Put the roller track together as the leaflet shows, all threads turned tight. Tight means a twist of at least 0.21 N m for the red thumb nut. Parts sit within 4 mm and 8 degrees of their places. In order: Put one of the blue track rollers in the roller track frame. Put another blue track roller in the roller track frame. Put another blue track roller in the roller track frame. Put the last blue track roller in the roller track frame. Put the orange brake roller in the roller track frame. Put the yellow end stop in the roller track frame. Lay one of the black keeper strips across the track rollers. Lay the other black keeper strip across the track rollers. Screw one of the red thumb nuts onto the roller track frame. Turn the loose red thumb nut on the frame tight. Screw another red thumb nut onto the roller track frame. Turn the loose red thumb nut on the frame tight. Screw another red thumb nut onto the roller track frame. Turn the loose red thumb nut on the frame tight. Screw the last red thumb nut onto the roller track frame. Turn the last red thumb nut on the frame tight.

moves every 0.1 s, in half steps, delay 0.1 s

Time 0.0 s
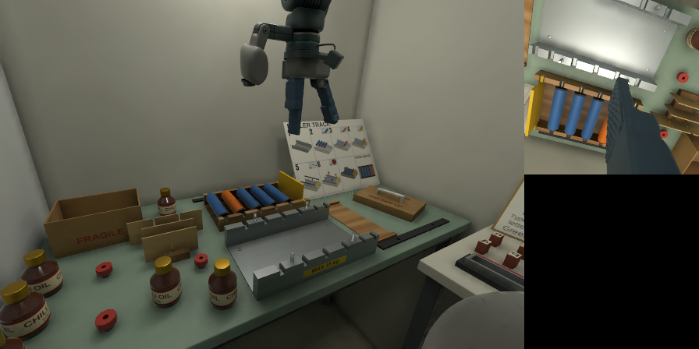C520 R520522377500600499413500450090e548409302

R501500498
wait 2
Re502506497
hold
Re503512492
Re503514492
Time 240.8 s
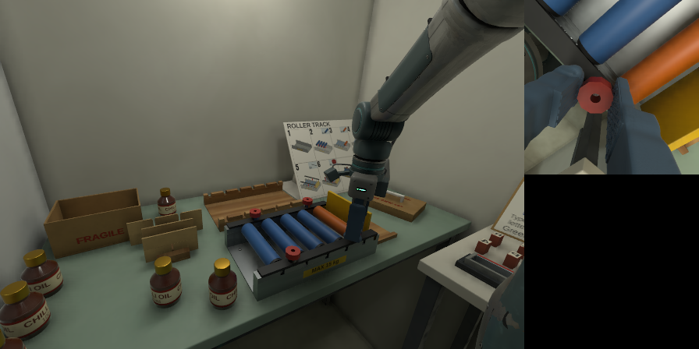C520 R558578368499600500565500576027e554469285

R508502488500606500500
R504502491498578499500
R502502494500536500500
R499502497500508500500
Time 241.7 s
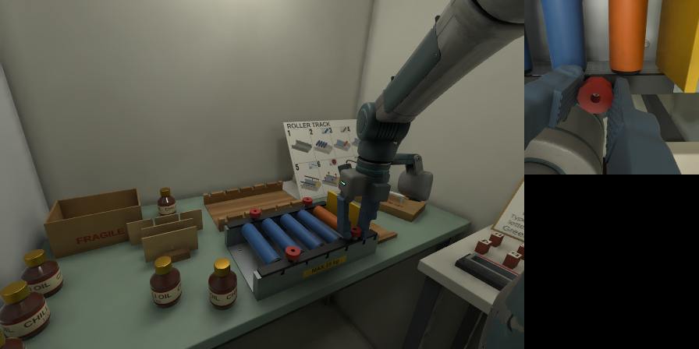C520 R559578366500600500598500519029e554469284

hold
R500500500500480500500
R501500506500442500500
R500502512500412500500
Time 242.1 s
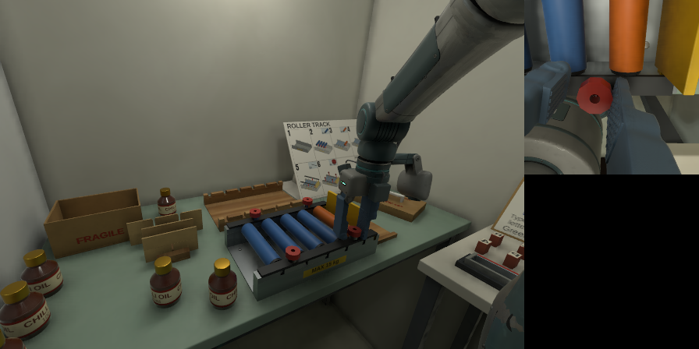C520 R559578367500600500595500531038e554469284

R494502513500394500500
R487502509501384498500
R484502506501382498500
R483502504500382500500
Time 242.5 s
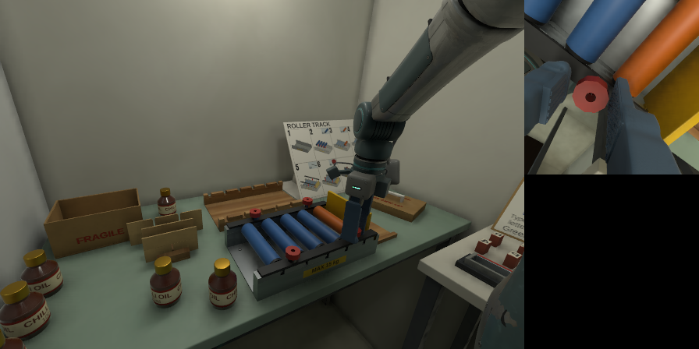C520 R557579369500600500543500590038e554469286

R484500499500382500500
R484500495500382500500
R484500492500382500500
R486502489500382500500
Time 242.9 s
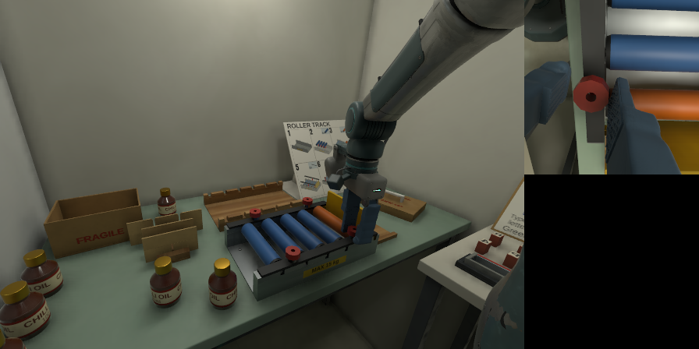C520 R554578369500600500456500590038e553469286

R488502485500382500500
R491502485500382500500
R495500482500382500500
R499500480500382500500
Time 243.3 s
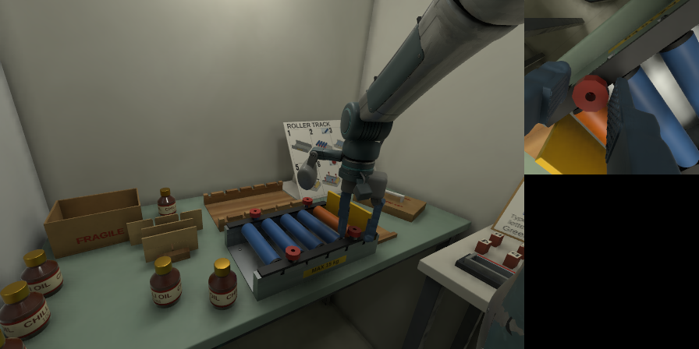C520 R551578367500600500402500521038e553469283

R503502481500384500500
R506502483498384499500
R510502485499382497500
R513502487501382498500
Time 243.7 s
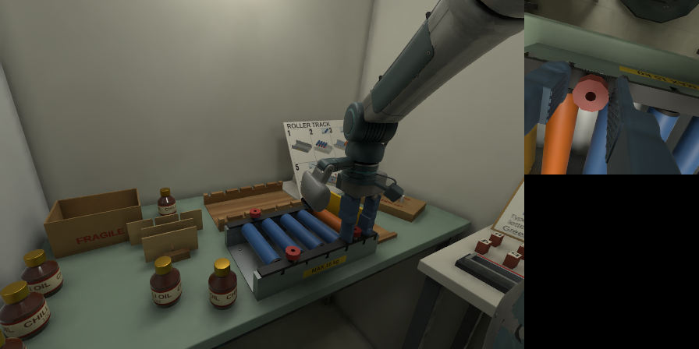C520 R552578363500600500422500438038e553469280

R516500489500382500500
R518500495498382499500
R518502498499382497500
R516502501499382497500
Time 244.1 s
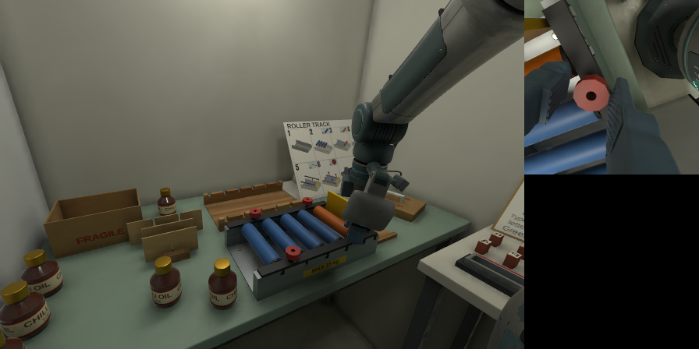C520 R555578361500600500500500400038e554468279

R516502505499382497500
R513502509498388499500
R507502512500400500500
R503500509501428498480
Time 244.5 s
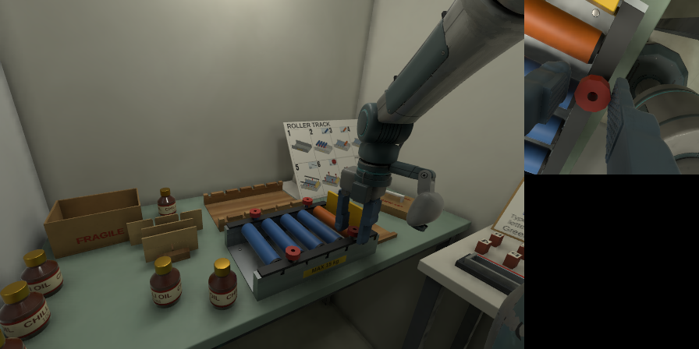C520 R558578363500600500576500435038e554469281

R501500503501466498500
hold
hold
hold
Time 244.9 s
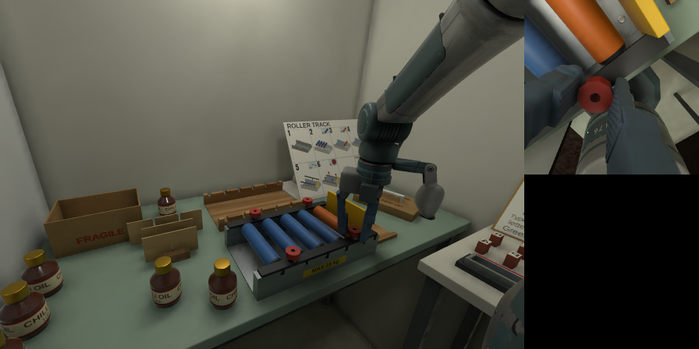C520 R559578364500600500589500455027e554469281

hold
R498502496500520500500
R495502492500558500500
R492502490500588500500
R489502491501606503500
